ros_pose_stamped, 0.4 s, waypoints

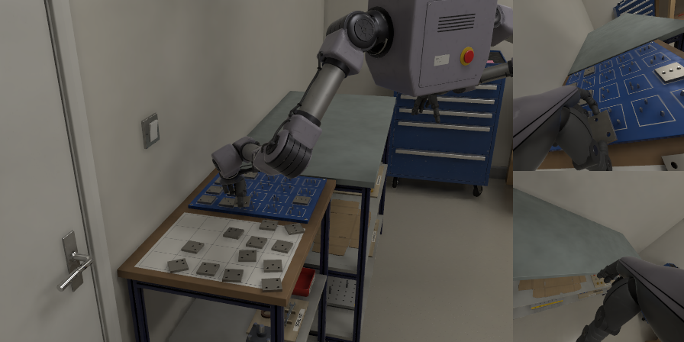R 362 -402 196, 0 0 -100, 100 0 0, 96, tips 15 -12 123, 26 105 124, 5 106 125, -16 106 122, -40 102 103. L 342 397 40, -8 -13 -99, -90 43 2, 28, tips 15 -17 109, 23 -75 110, 5 -45 63, -12 -43 56, -28 -40 51. Base. Camera -1032 1054 809, 82 -42 -40, -47 -88 -2
right_pose: {position: {x: 0.3624, y: -0.4018, z: 0.1961}, orientation: {x: 0.707, y: 0.707, z: 0.000, w: 0.000}}
right_gripper: {position: 0.0960}
right_thumb: {thumb_x: 0.0150, thumb_y: -0.0120, thumb_z: 0.1231}
right_index: {index_x: 0.0259, index_y: 0.1054, index_z: 0.1244}
right_middle: {middle_x: 0.0050, middle_y: 0.1063, middle_z: 0.1253}
right_ring: {ring_x: -0.0161, ring_y: 0.1062, ring_z: 0.1217}
right_little: {little_x: -0.0397, little_y: 0.1020, little_z: 0.1032}
left_pose: {position: {x: 0.3417, y: 0.3974, z: 0.0404}, orientation: {x: 0.532, y: -0.843, z: 0.032, w: 0.068}}
left_gripper: {position: 0.0279}
left_thumb: {thumb_x: 0.0145, thumb_y: -0.0169, thumb_z: 0.1090}
left_index: {index_x: 0.0235, index_y: -0.0749, index_z: 0.1095}
left_middle: {middle_x: 0.0050, middle_y: -0.0447, middle_z: 0.0629}
left_ring: {ring_x: -0.0118, ring_y: -0.0426, ring_z: 0.0556}
left_little: {little_x: -0.0277, little_y: -0.0400, little_z: 0.0510}
base: {forward: 0.0000, left: 0.0000, turn_left: 0.000}

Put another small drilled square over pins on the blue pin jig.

right_pose: {position: {x: 0.3628, y: -0.4020, z: 0.1957}, orientation: {x: 0.707, y: 0.707, z: 0.000, w: 0.000}}
left_pose: {position: {x: 0.3508, y: 0.3676, z: 0.0364}, orientation: {x: 0.450, y: -0.890, z: 0.026, w: 0.073}}
left_gripper: {position: 0.0128}
left_thumb: {thumb_x: 0.0164, thumb_y: -0.0286, thumb_z: 0.1060}
left_index: {index_x: 0.0225, index_y: -0.0640, index_z: 0.1056}
left_middle: {middle_x: 0.0050, middle_y: -0.0448, middle_z: 0.0629}
left_ring: {ring_x: -0.0116, ring_y: -0.0424, ring_z: 0.0557}
left_little: {little_x: -0.0274, little_y: -0.0396, little_z: 0.0512}
base: {forward: -0.0002, left: 0.0002, turn_left: 0.000}
